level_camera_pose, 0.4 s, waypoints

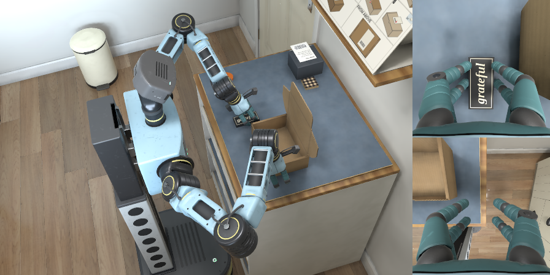R 117 1259 807, 20 98 5, 26 0 -97, 40, tips 18 -28 131, 19 28 131, -19 28 131, -19 -28 131. L 43 1386 1186, 41 90 11, 27 0 -96, 32, tips 18 25 131, 19 -24 131, -19 -30 132, -19 30 132. Base. Camera 1422, -8 78 62, 100 10 0
R529815452520598505526500403040t500500500i500500500m500500500r500500500 L511846547541590511527500404032t500500500i500500500m500500500r500500500 B500500500

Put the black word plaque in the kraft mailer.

R529815452521598506526500403041m500500501r500499500 L518827540541590512527501404033t500501500i500498500m500511498r500486497
